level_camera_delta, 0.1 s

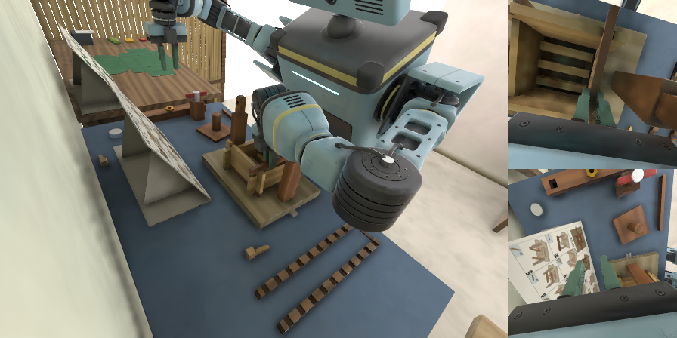R -249 269 803, -1 100 -1, 81 1 58, 28. L 98 432 543, 16 98 13, 60 1 -80, 11. Base. Camera 567, 7 65 76, 99 -11 0

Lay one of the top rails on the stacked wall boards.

R500500500 L501501499500500500489 B500500500
